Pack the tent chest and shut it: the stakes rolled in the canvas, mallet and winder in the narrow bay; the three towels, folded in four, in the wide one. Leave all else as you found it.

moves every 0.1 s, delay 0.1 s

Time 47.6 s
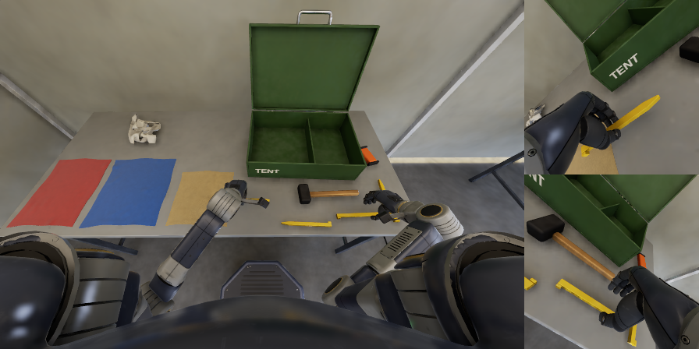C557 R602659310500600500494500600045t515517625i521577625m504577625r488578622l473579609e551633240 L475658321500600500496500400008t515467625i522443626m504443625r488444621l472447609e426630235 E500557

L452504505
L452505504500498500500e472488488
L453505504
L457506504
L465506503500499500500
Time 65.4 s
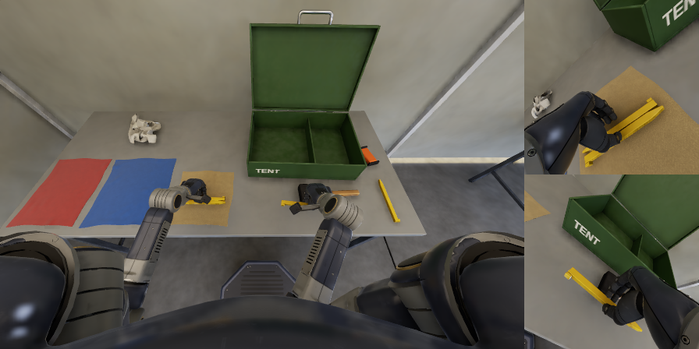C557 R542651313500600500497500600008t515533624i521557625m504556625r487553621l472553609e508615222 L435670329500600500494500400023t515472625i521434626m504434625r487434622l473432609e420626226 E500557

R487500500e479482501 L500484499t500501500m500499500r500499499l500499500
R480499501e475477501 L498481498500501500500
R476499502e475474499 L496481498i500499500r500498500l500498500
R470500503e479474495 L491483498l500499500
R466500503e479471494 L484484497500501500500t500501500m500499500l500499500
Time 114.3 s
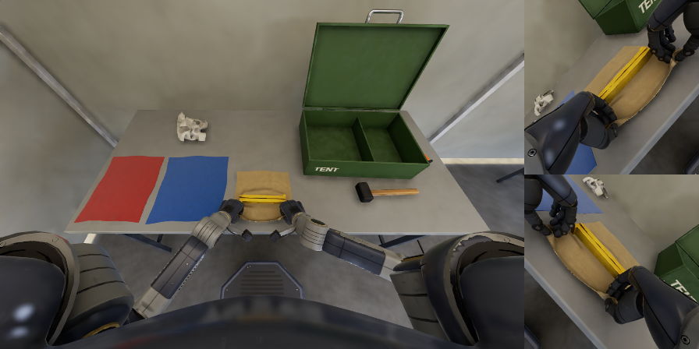C557 R523674308498600506473494596002t517544619i521559623m504565623r487564621l472566610e602613247 L474674309502600506472506404006t516458620i521438623m504435624r487435622l473432609e424624215 E500557

Rt499480504i500510502m500504502 Lt499514503i500498501
Rt499484503i500503501m500501501 Lt499512502
Rt499486502 Lt499512502i500501500
Rt499487502i500499500 Lt499512502
R500500500500500500500 L500500500500500500500
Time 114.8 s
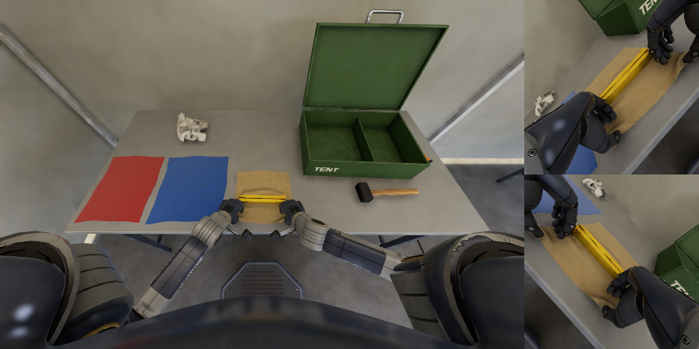C557 R522673308498600506473494596025t515528624i521569626m504568626r487568622l472570610e602613247 L475673309502600506472507404023t515471623i521432626m504432626r487433622l473430609e424624215 E500557

Lt500510502
R500501499
Rt500497501
Rt501498501 Lt501503501
Rt501506500i500497500m500497500r500497500l500497500 Lt501497500i500501500m500501500r501503500l500504500
Rt501507498m500498499r500493500l500493500 Lt501491498i500504499m500503499r501506500l500507500
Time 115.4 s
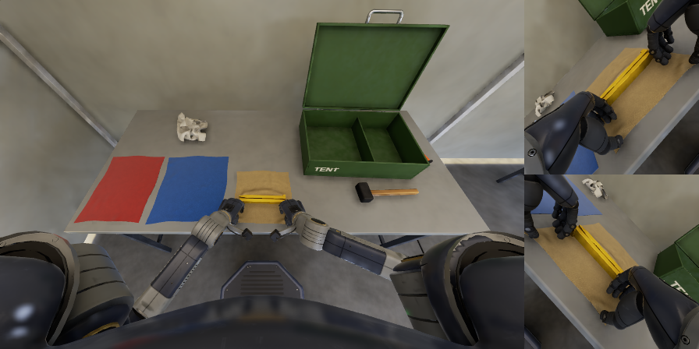C557 R522673309498600506473494596031t514521625i521567626m504567626r487568621l472569610e602613247 L475672309502600506472507404030t515478625i521433625m504432626r487433622l473431609e424624215 E500557

Rt502516496i500493498m500495498r500492500 Lt502481495i500509498m500506498r500506500
Rt502523494i500489497m500494498l500495500 Lt503473491i500513496m500508497l500504500
Rt502525492i499487496m500493498 Lt502476491i500512496r500502500
Rt499493502i500504501m500502501r500504500l500503500 Lt499510503i500495501m500497501r500499500l500499500
Rr500505500l501505500 Lt499510504i500497502m500497502r500503500l500502500
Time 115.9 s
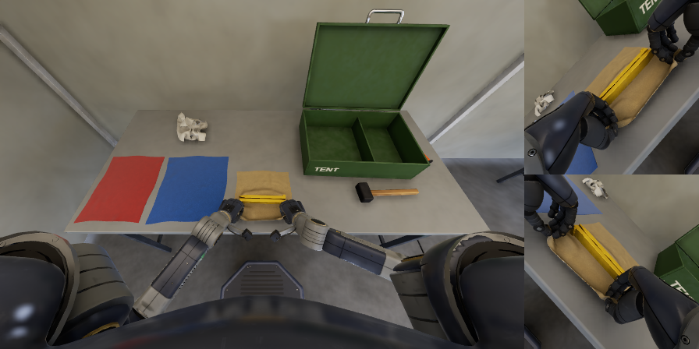C557 R522673308498600506473494596000t516543620i521557623m504560623r487560621l472562610e602613246 L475673309502600506472507404000t517455619i521443623m504440623r487439622l472437609e424624215 E500557

Rt499483505i501509502 Lt499507503i500499501m500499501l500503500
Rt500494502i500503501 Lt499507502i500496501m500499501r500496500l500496500
hold
Li500496501
Lt500504501
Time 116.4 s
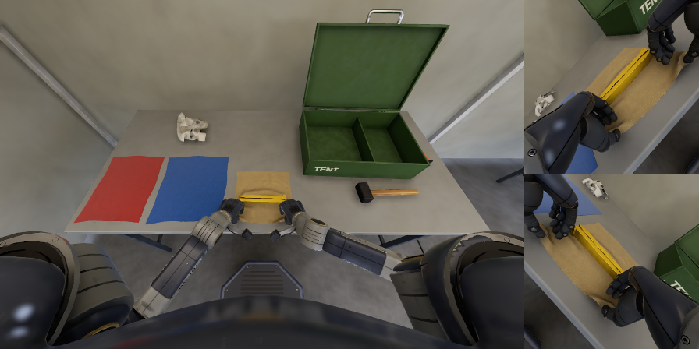C557 R522673308498600506473494596020t515529624i521565625m504565625r487565622l473567610e602613247 L475673309502600506472507404018t515469624i521436625m504436625r487435622l472433609e424624215 E500557

Rt500499500
R500502499 Lt500503501
R500503499 L499502499t500503501
R500504500t500504500i500495500m500495500r500495500l500495500 L500503499t500497501i500505500m500505500r500506500l500506500
L499504499t500496500
Ri500495500m500495500r500495500l500494500 Lt500495500i500505500m500505500r500506500l500506500
Rt500504500i500495500m500495500r500495500l500494500 L499504500t501494500i500506500m500505500r500506500l500506500
Rt500504500i500495500m500495500r500495500l500494500 Li500505500m500505500r500506500l500506500
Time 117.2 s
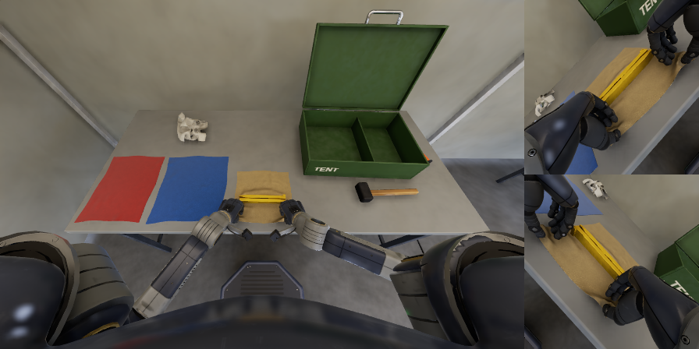C557 R522673309498600506473494596011t515533624i521559625m504559625r487560622l473561610e602613247 L475673310502600506472507404011t515467625i521441626m504441625r487441622l472439610e424624215 E500557

Ri500494500m500495500r500495500l500494500 Lt500494500i500506500m500505500r500506499l500506500
Rt501504500i500494500m500495500r500495500l500494500 Lt500493500i500506500m500505500r500506499l500506500
Rt501504500i500494500m500495500r500495500l500494500 Lt500493499i500506499m500505500r500506500l500506500
Ri500494499m500495500r500495500l500494499 Lt500492499i500507498m500506499r500505500l501505500
Rt500504501i500494499m500495500r500494500 Lt500491499m500506500
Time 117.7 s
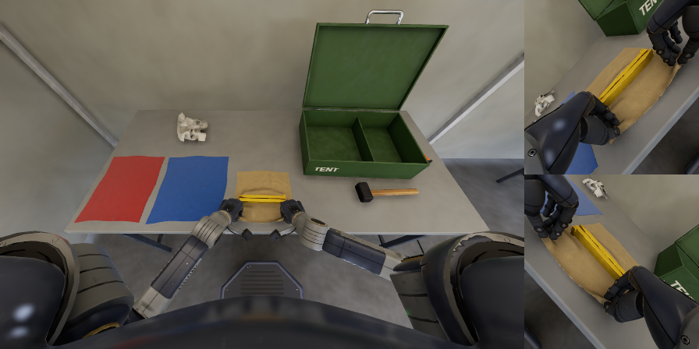C557 R522673309497600506473494596000t515538624i521552626m504552626r487552622l472552610e602613247 L475673309503600506472507404000t515461625i521450625m504449626r487451622l472449610e424624215 E500557

Rm500495499
Rt501504499m500498499 Lt501493498i499501499m501502499
R501504500t502516494i499488496m501494497 Lt502481494i498510497m501506497
Rt503526488i498483493m501491495 Lt503470488i498515494m501508495
Rt504530486i497481492m501490495 Lt504467485i498518492m501510495
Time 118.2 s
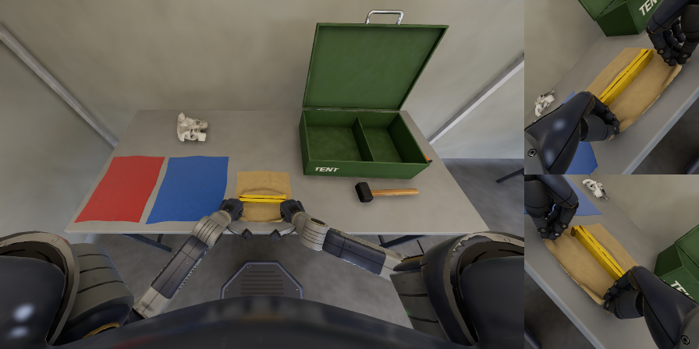C557 R522673309497600506473494596000t515539625i522550626m504550626r487547622l472549609e602613247 L475673309503600506472507404000t515457625i521450625m504452626r487453621l473451610e424624215 E500557

hold
hold
hold
hold
R501501500 L499500500
R501498501499500499500 L499497500499500501500
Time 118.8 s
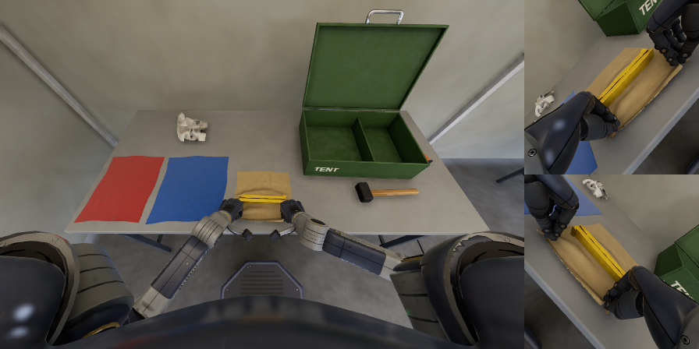C557 R522673308497600506473494596000t514540625i521549625m504549626r487547622l472549609e602613247 L475673309502600507472507404000t514454624i522450626m504454625r487453621l473451610e424624215 E500557

R500494502 L500493501498500501500
R499490503499500499500 L501490502498499501500
R500488504498500499500 L501489503497499501500
R500488504496500499500 L500488504496500501500
R500487507494500498500 L500487507495500502500
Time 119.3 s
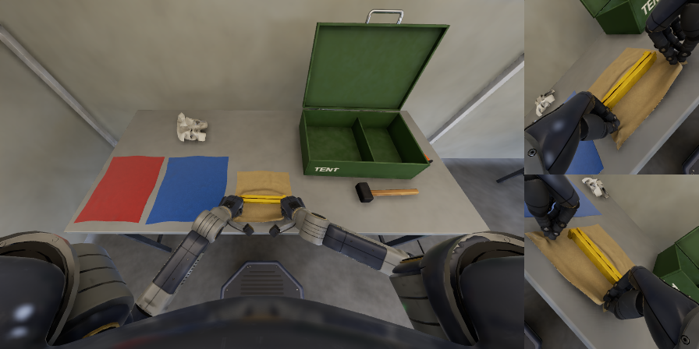C557 R522668310499600501473498596000t514540625i521549625m504549626r487547622l472549609e601614249 L475668311500600501472501404000t514453624i522449626m504455625r487453621l473451610e427626218 E500557

R499487510493500498500 L500487510493500502500
R499488511493500498500 L500488512492500502500t501504500i499501499m500495500r500496500l500496500
R499490512493500497500 L500490512493500502500
R499492513493499497500 L500492513493501502500m500495501
R500493513493499498500 L500493513492501503500t500494497i499506498m500498501
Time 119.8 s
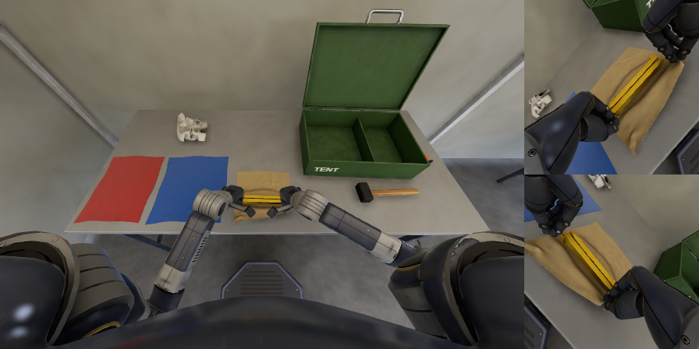C557 R522663315504599489473512596000t514540625i522549625m504549626r487547622l472549609e596617255 L475663316497599489472489405000t515456624i522447626m504453624r487450621l473448610e436631228 E500557

R500494513494499498500 L501494513493501502500
R500496510495499499500 L500496510495501502500t500496498i500503499m500499500
R499498505 L500498505t500498499
R500499501
R500499499 Lt500496499
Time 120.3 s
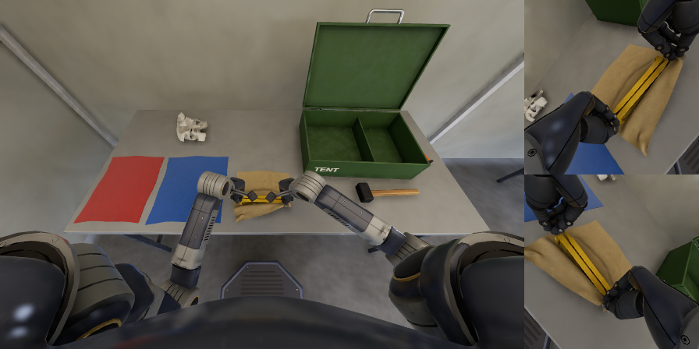C557 R522661320506598480472521594000t514540625i522549625m504549626r487547622l472549609e592618263 L475660321494598480471479406000t514457624i522448626m504450625r487449621l473447610e446633239 E500557

hold
hold
R500501504498500499500 L499497496503500499500t500497499
R500501508496500498500 L498495492507500498500t500499499i500501500m500499500r500499500l500499500
R499502511496500498500 L498494489510500497500t500507500i501494501m500493501r500494500l500495500
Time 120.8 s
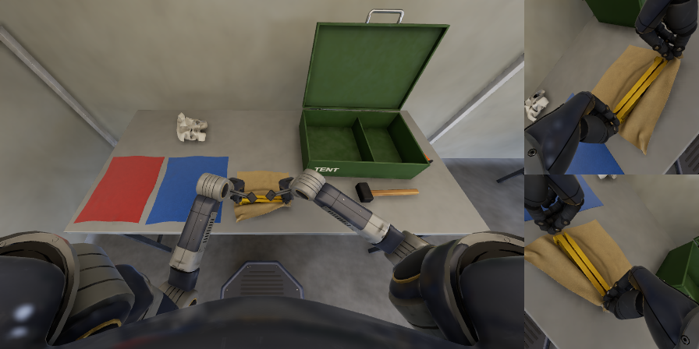C557 R522661322507597478472523593000t514540625i522549625m504549626r487547622l472549609e591618264 L475660320494598483471482406000t514457624i522448626m504450625r487449621l473447610e445633237 E500557

R499502512495500498500 L498494486511500496500i500495500m500494501r500495500
R499502511495500499500 L498495485510500496500t500513501i500487501m500488501r500489500l499490500
R499502509496500499500 L499497486509500497500t500505501i499496500m500496500r500496500l500496500
R500502508496500499500 L499499486509500497500t500510500i499491499m500491499r500490500l501493500
R500503507496500499500 L500500485508501497500t500502500i499499499m500498500r500497500l500497500
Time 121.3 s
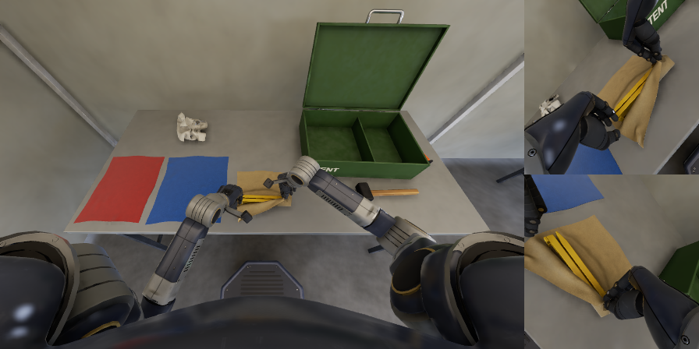C557 R522662328510594469473533590000t514540624i522549625m504549626r487547622l472549609e588615274 L474657313501600504471504404014t514468625i522438626m504439625r487439621l473438610e430628220 E500557

R500503506497500499500 L500500484508501498500t501509500i500491500m500491500r500491500l500490500
R500503506497500499500 L500501484508501498500t501502500i500498500m500497500r500498500l500495499e477483479
R500503505497500499500 L500502484507501498500t501508500i500492500m500492500r500492500l500491499e480483480
R499503504497500499500 L500502485506500498500t500502500i499499499m500498500r500498500l500498500e485485482
R500502503498500499500 L500501488504500498500t500506500i499494500m500493500r500494500l500493500e490488485
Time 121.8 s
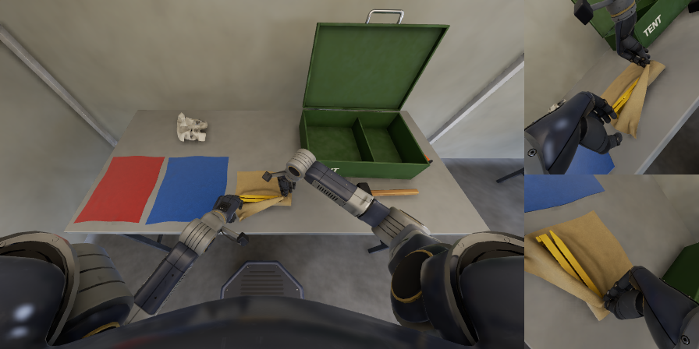C557 R522664331511592463473539588000t514540624i522549625m504549626r487547622l472549609e586613279 L474658306505598517470518406032t515477624i521430626m504430625r487429621l472427609e419619208 E500557

R500501501 L501501491503501498500t500504500i500496500m500496500r500496500l500496500
R501501501 L501500495
R500500500500500500500 L500500497
hold
hold
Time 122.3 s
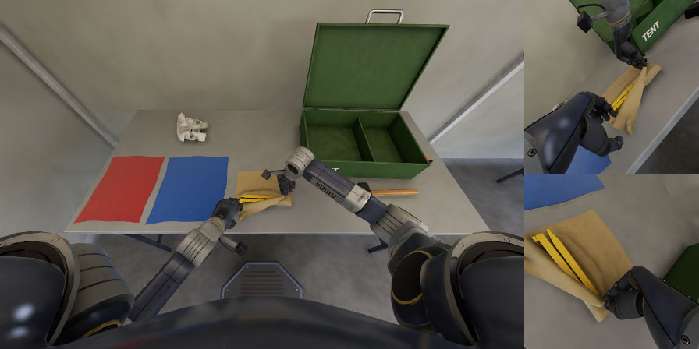C557 R522665332512592462473540588000t514540624i522549625m504549626r487547622l472549609e585613280 L475658303507598520470521407039t515480624i521426626m504426625r487425622l472423609e417616205 E500557

hold
hold
hold
hold
hold
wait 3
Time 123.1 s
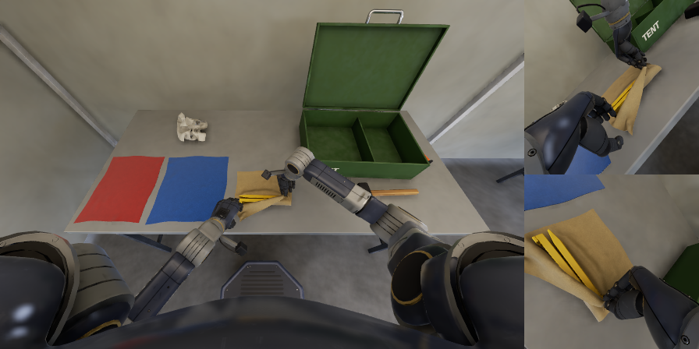C557 R522665332512592462473540588000t514541624i522549625m504550626r487547622l472549609e585613280 L475658303507598520469521407039t515480624i521426626m504426625r487425622l472423609e417616205 E500557

hold
hold
hold
hold
hold
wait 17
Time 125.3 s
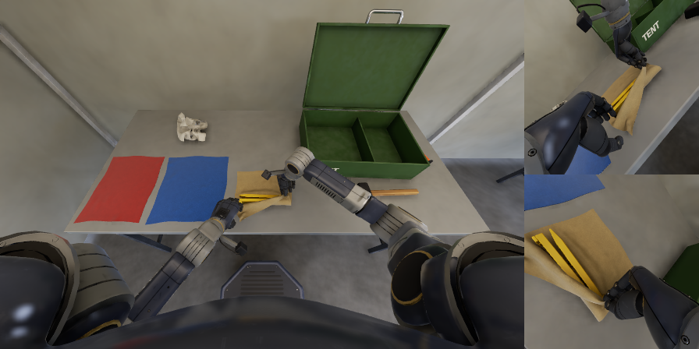C557 R522665332512592462473540588000t514540624i522549625m504549626r487547622l472549609e585613280 L475658303507598520469521407039t515480624i521426626m504426625r487425622l472423609e417616205 E500557

hold
R501498498 L506502501503497499500t500501500m500499500l500499500
R501497497501500500500 L512505502506494499500t500504500i500497500m500497500r500497500l500497500
R500496495502500501500 L516507503508491498500m500496500
R500495494502500501500 L519508503509490498500i500497500r500497500l500497500
R500494494503500501500 L520508504509490498500t500503500i500497500m500497500r500497500l500497500
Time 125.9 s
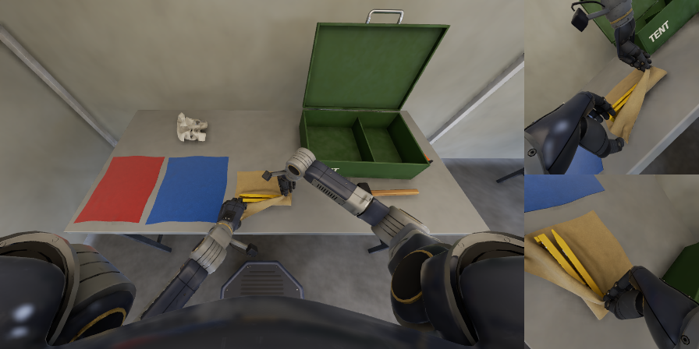C557 R522663330511593464473538588000t514540624i522549625m504549626r487547622l472549609e586614279 L481661305506595531482531407046t515484624i521423626m504422625r487422622l472420609e427618202 E500557

R500494494503500501500 L520508505509491498500t500503500i500497500m500497500r500497500l500497500
R500495495503500501500 L518508504508492499500i500497500r500497500
R500495495 L516507504507492500500t500503500i500497500m500498500r500497500l500498500
R500495494503500500500 L514507504507492500500
R500495494503500501500 L512507504506493499500m500498500l500498500
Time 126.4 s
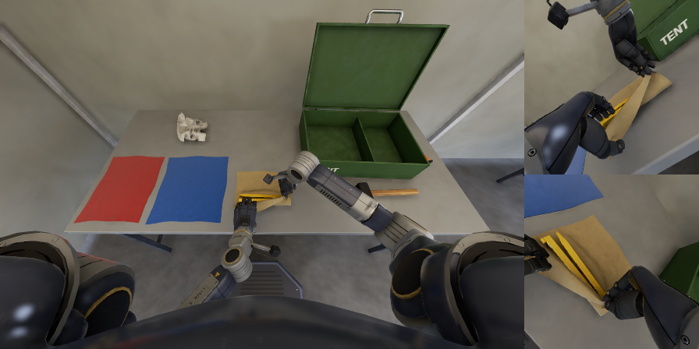C557 R522660328510594469472533590000t514540624i522549625m504549626r487547622l472549609e588615275 L491665309501589545497545411054t515488624i521419626m504419625r487418622l472417609e437622204 E500557

R500495494503500501500 L511507503505494499500
R500495494503500501500 L511506503504495500500
R499496495 L509505503503496500500
R499497496502500500500 L505504502503496500500
L502502501
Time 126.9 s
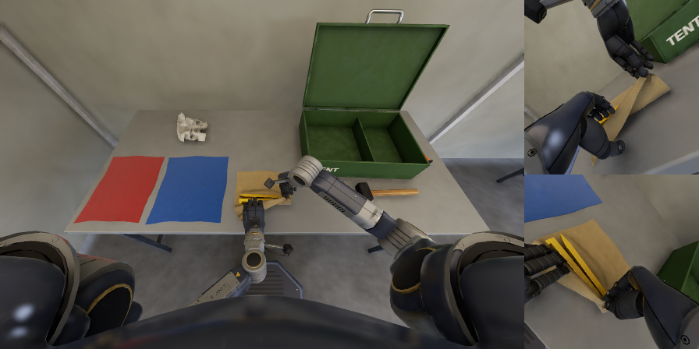C557 R522658326508596473472528592000t514540624i522549625m504549626r487547622l472549609e589616271 L495668311497586551506551414055t515488624i521418626m504418625r487418621l472415609e438626212 E500557

hold
R500499499
hold
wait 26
L502500502
L505500506
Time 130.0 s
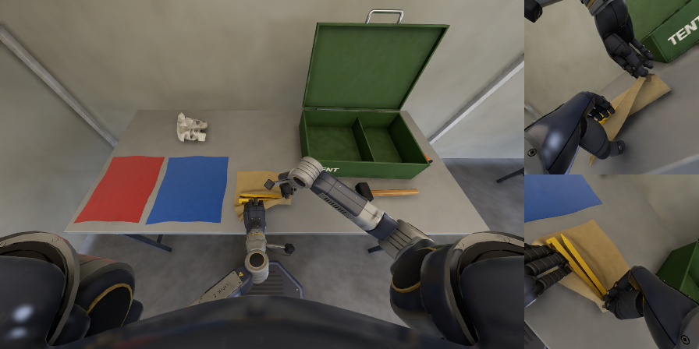C557 R522658326508596474472528592000t514540624i522549625m504549626r487547622l472549609e589616271 L496669311497586552506552415055t515488624i521418626m504418625r487418621l472415609e439626213 E500557

L507500509
L507500511
L505500512
L503500513
L501500513t501501500
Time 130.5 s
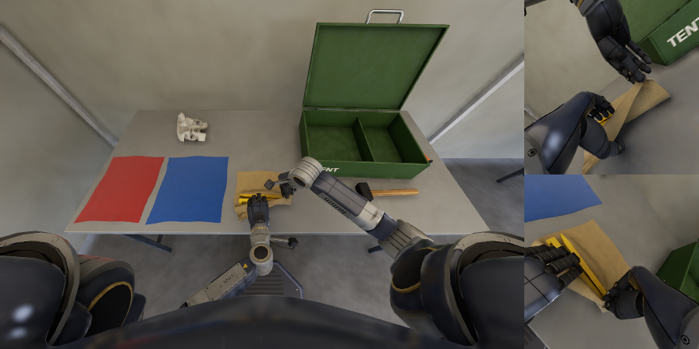C557 R522658326508596474472528592000t514540624i522549625m504549626r487547622l472549609e589616271 L499669317496586552506552415055t515488624i521418626m504418625r487418621l472415609e441629220 E500557

L500499514500501500500
L498499512
L496499508500502500500
L493499503500502500500
L489498500501502500500
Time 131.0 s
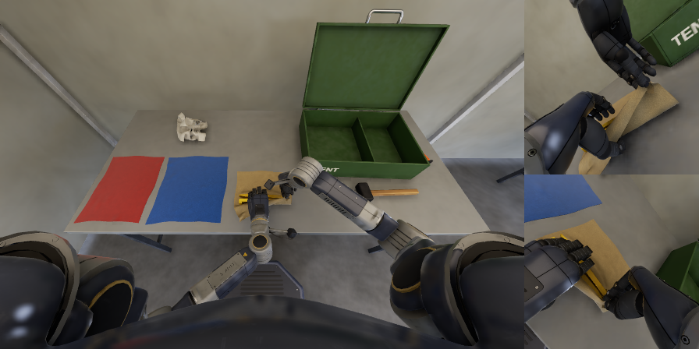C557 R522658325508596474472528592000t514540624i522549625m504549626r487547622l472549609e589616271 L498669323498586551504551414055t516488624i521418626m504418625r487418621l472415609e441630222 E500557

L484498499501503500500
L482498499500503500500
L483497499500503500500
L484497499500503500500
L484497498500503500500
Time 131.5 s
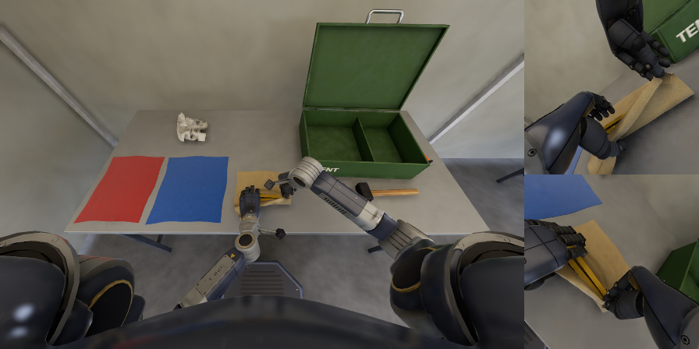C557 R522658325508596474472528592000t514540624i522549625m504549626r487547622l472549609e589616271 L490668324500586551499551414056t516489624i521418626m504418625r487418621l472415609e441626212 E500557

L485497498501503500500
L486496497501503500500
L486496497500502500500
L489497497500502499500
L492497497
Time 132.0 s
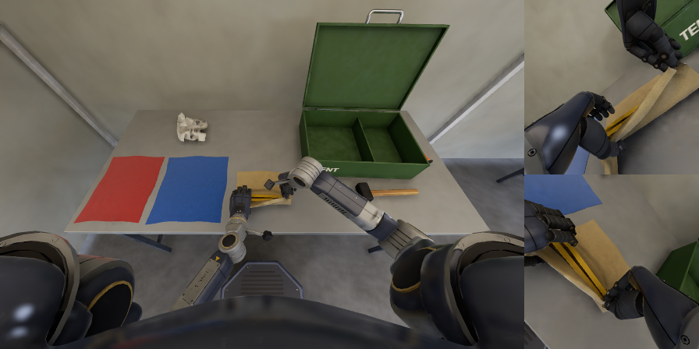C557 R522658325508596474472528592000t514540624i522549625m504549626r487547622l472549609e589616271 L483666323502586551495552414056t516489624i521418626m504418625r487418621l472415609e441624207 E500557

L495498498500501500500
hold
hold
hold
hold
hold
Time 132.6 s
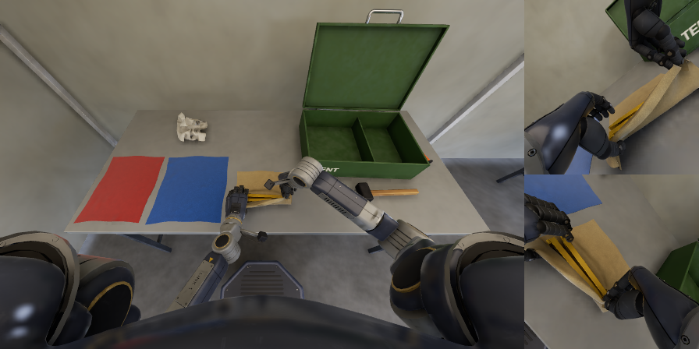C557 R522658325508596474472528592000t514540624i522549625m504549626r487547622l472549609e589616271 L481665322504586551494552415056t516489624i521418626m504418625r487418621l472415609e440623205 E500557

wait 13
Lt500499500r500503500l500503500
L499498500t500494500i500503500m500502500r500506500l500506500
L499497500499501500500t499497500m500504500r500503500l500503500
L499497500t500494500i500503500m500502500r500504500l500504500
L498498500499501500500t500487498i499507499m500505499r500504500l500504500
L498499500t500496500i500505500m500505500
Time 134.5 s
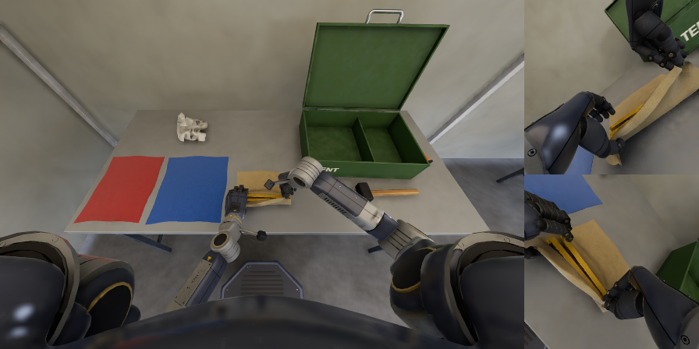C557 R522658325508596474472528592000t514540624i522549625m504549626r487547622l472549609e589616271 L481665322504586550493551414047t515484624i521421626m504420625r487423622l472421609e440623205 E500557

L499499500499501500500m500505500
Lt500498500i500502500m500501500r500504500l500504500
L499499498499501500500t501487498i500507499m500503499r500504500l500504500
L499500498498502501500t500497500i500505500m500505500r500504500l500504500
L499501498t500500501m500504500
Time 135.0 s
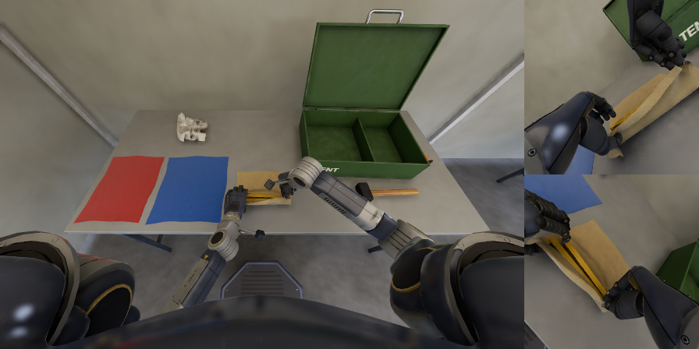C557 R522658325508596474472528592000t514540624i522549625m504549626r487547622l472549609e589616271 L480665322505588548490548413027t516471623i521431625m504427625r487429622l472427609e438623206 E500557

L500500497499501500500t499502501i500503500m500504500r500504500l501504500
L499501497498501500500i500503500m500504500
L499501497498502500500t500496499m500501500r500505500l500505500
L500500497t500498500i500502500m500502500l500503500
L500500497499501500500t500497500i500505500m500504500r500505500l500505500
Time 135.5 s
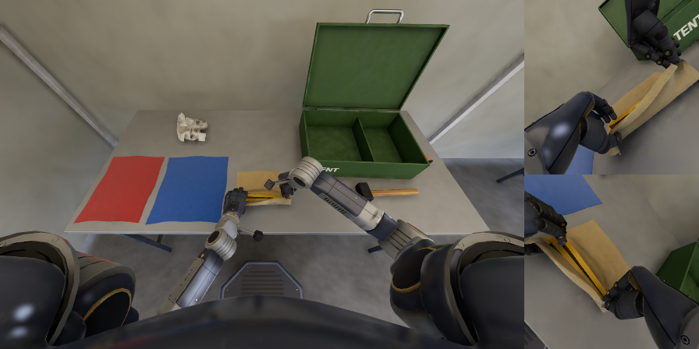C557 R522658325508596474472528592000t514540624i522549625m504549626r487547622l472549609e589616271 L480665321506589545488546412024t515472624i521434625m504432625r487434622l472432609e437623206 E500557

L500500497498501500500
L500500498t500497500i500505500m500504500r500505500l500505500
L499500498499500501500t500497500i500504500m500504500
L499501497t500497500i500505500m500504500r500505500l500505500
L500501497499500500500t500496500i500504500m500504500
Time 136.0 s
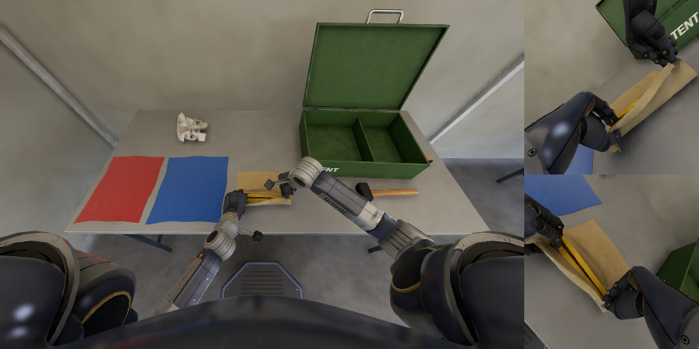C557 R522658325508596474472528592000t514540624i522549625m504549626r487547622l472549609e589616271 L480666320506590543487543411013t515468624i521441625m504438625r487441622l472439609e435623206 E500557

Lt500496500i500505500m500504500r500505500l500505500
L499500498t500496500i500505500m500504500r500505500l500505500
Lt500496500i500505500m500504500r500505500l500505500
Lt500496500i500506499m500505500r500506500l500505500
Lt500496500i500506499m500505500r500506500l500505500
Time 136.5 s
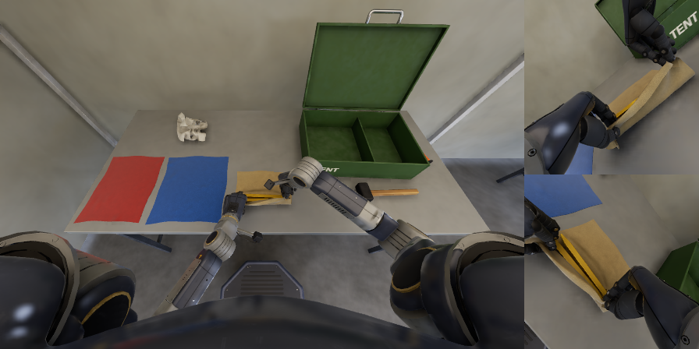C557 R522658325508596474472528592000t514540624i522549625m504549626r487547622l472549609e589616271 L480666320506590542487543411001t515463624i521448626m504445625r487449622l472447609e435623206 E500557

Lt500496500i500505499m500505500l500504500
Lt500495500m500505500
Lt500493500m500505500
Lt500494499m500501500
Lt501484494i498510496m501503498
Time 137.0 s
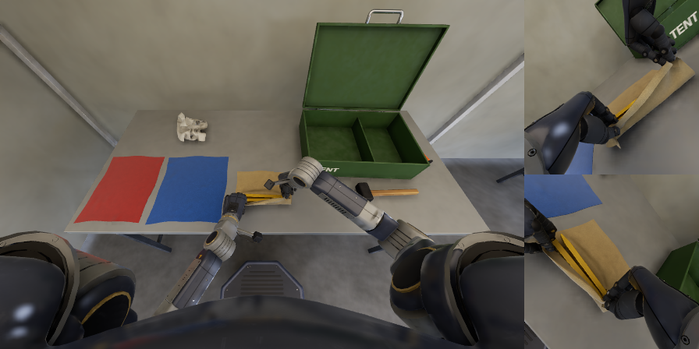C557 R522658325508596474472528592000t514540624i522549625m504549626r487547622l472549609e589616271 L480666320506590542487543410000t515462626i522449626m504450626r487453622l472451609e435623206 E500557

Lt502474489i498515494m501506497
Lt503470486i498518492m501508496
Lt503471487
Li495515493
Li498517493
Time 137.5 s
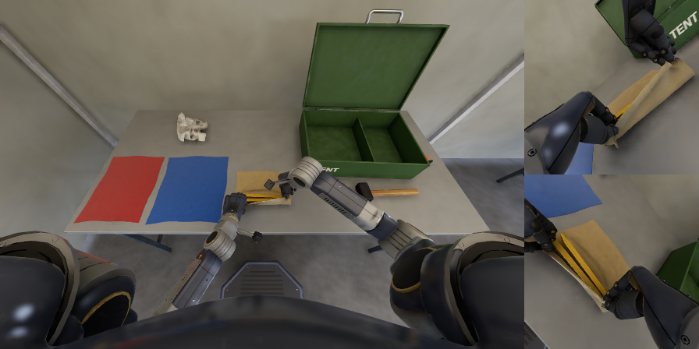C557 R522658325508596474472528592000t514540624i522549625m504549626r487547622l472549609e589616271 L480666320506590542487543410000t513459625i521450626m504450626r487453622l472451609e435623206 E500557

hold
hold
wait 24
R500500500 L498494502497501501500
R500500501499500500500 L498488504493502501500
R500501503498500499500 L499487506490504502500
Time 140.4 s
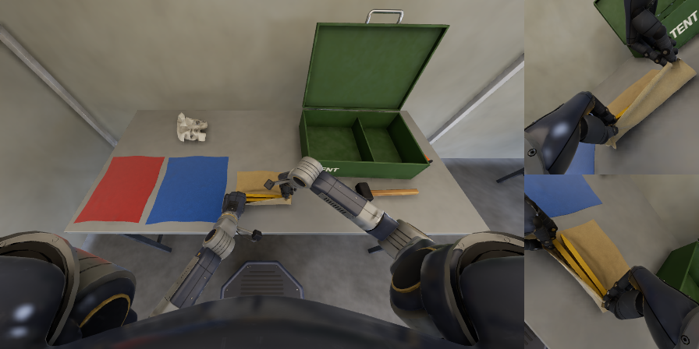C557 R522658326508596473472528592000t514540624i522549625m504549626r487547622l472549609e589616272 L479664321506592538486538409000t513459624i520450626m504450626r487453622l472451609e433624209 E500557

R500501504497500499500 L498489507489505502500
R500502506497500499500 L498493510489505502500
R501504508497500499500 L499498512489505503500
R501506511497500499500 L499501515489505503500
R501507513496500499500 L498502517490505503500
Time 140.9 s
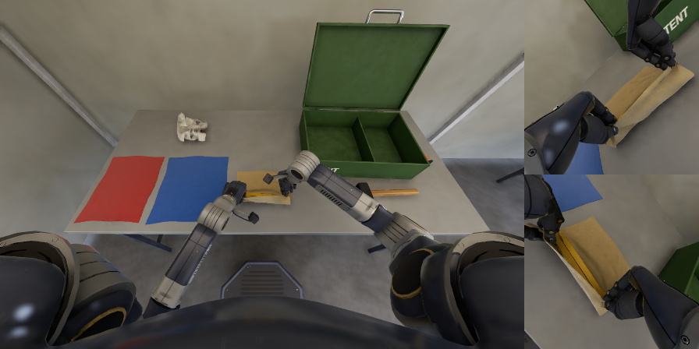C557 R522660330510594467473534590000t514540624i522549625m504550626r487547622l472549609e587615277 L479661326504598517476518405000t513459624i520449626m504449626r487453622l472451609e436630223 E500557

R501508512496500499500 L498503515491504503500i499518492
R501509510497500499500 L498505513492502502500
R501509508497500499500 L498507511494502502500
R500509507498500499500 L497507509495502502500
R500508506498500499500 L498507507496501502500
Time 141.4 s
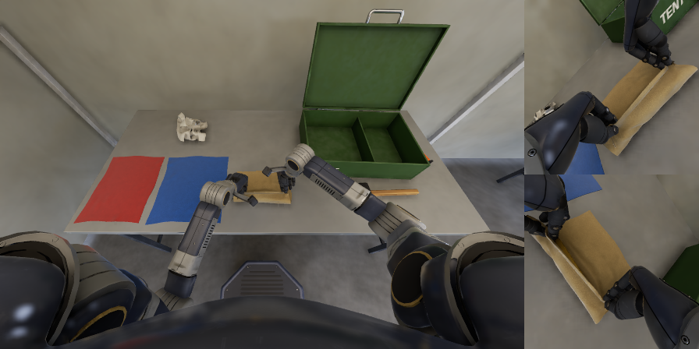C557 R522665335512591461473541587000t514541624i522549625m504550626r487547622l472549609e584613282 L479664332501600503469503405000t513458624i521449626m504449626r487453622l472451609e444632235 E500557

R501507504 L498506506497500502500
hold
hold
hold
hold
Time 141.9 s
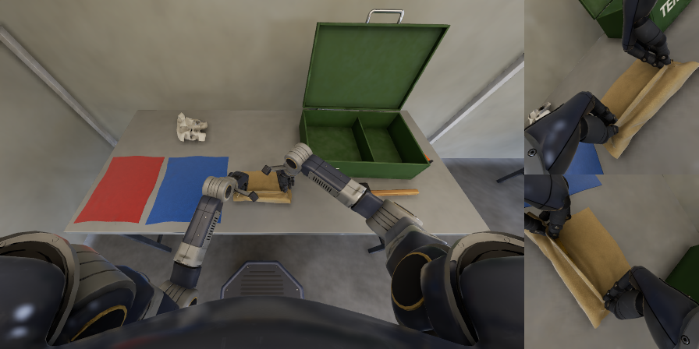C557 R522667336512591460473542587000t514541624i522549625m504550626r487547622l472549609e583612283 L479666334500600500469500405000t513458624i521449626m504449626r487453622l472451609e445633238 E500557

hold
hold
hold
hold
hold
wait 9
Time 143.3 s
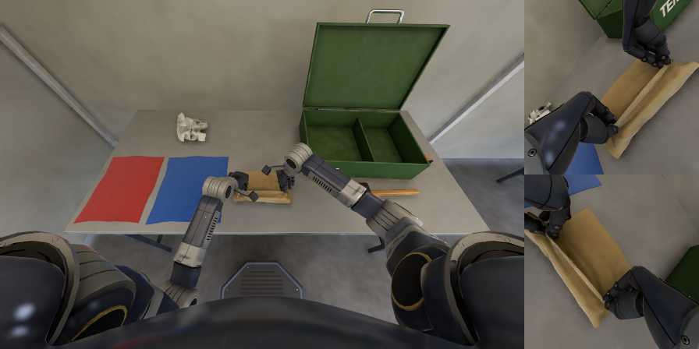C557 R522667336512591460473542587000t514541624i522549625m504549626r487547622l472549609e583612283 L479666334500600500469500405000t513458624i521449626m504449626r487453622l472451609e446633238 E500557

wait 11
R500501499 L498501500t505474488i498518492
Rt503521491i498489495m501494496r500502500l500502501 L499501500t504481492i499512495m500506496r500498500l500498500
R499501500t502506497i499501499m500503498r500508500l500506500 L499501501t502496498i500498500m500498498r500492500l499494500
R499501500501500500500t501500500i500504500m500504499 L500501501t502502500i499497499m500497499l500493500
R499501501502500500500t502492500i500512500m500509499r500511500l500510500 L500500502t501509500i499491499m500492499r501492500l500491500
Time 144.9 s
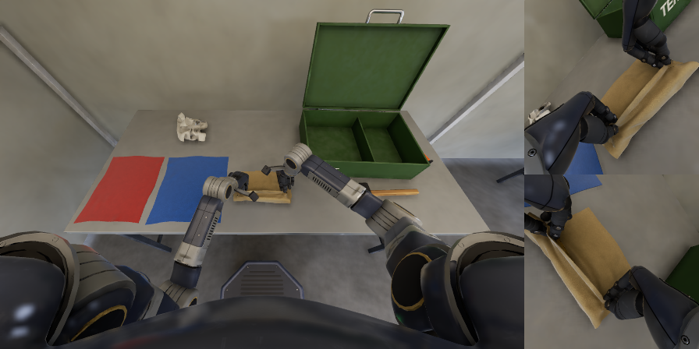C557 R522667337512591460473542587000t514541624i521552626m504552626r487551622l472552609e583613283 L479666334500600500469500405000t514458624i522447626m504447626r487449622l472447609e446633238 E500557

R498501501503500501500t502493501i500507500m500506500r500505500l500506500 L501500503t502507501i499495499m500496500l501495500
R498501503504500501500t501490500i500510499m500509500r500508500l500508500 L502500504501500499500t501510501i500491500m500492500r500492500l500493500
R499501505505500501500t500496500i500503500m500504500r500504500l500505500 L502501506502500499500t500505500i500496500m500496500l500495500
R499501506506500502500t500494500i500505500m500506500r500507500l500508500 L501501508502500499500t500506500i500494500m500494500r500492500l500492500
R499500506507500502500r500505500l500506500e504501495 L500501508502500500500i500498500m500497500r500496500l500495500
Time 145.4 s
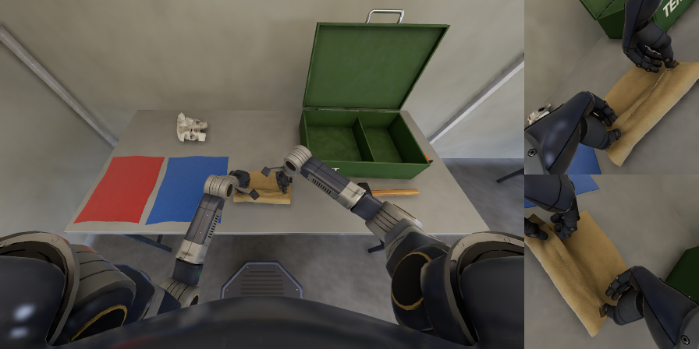C557 R521668339511594466473535590016t515532624i521563625m504562625r487562622l472563609e583614281 L480667337501600502469502405015t515468624i521438625m504438625r487438622l472437609e447633240 E500557

R499499508508500502500t500494500i500505500m500505500r500506500l500507500 L499500509t500508500i500495500m500494500r500494500l500493500
R500497509509500503500t500496500i500503500l500504500 L499499510501500500500m500496500l500497500
R501495509511500504500t500495500i500505500m500505500r500505500l500505500 L498498512t499510499i500494500m500494500r500494500l500494500
R502494509512500504500 L497497513m500497500l500497500
R502495511511500503500t500496500i500504500m500504500r500504500l500503500 L496497513t499506499i500496500m500497500r500497500l500496500
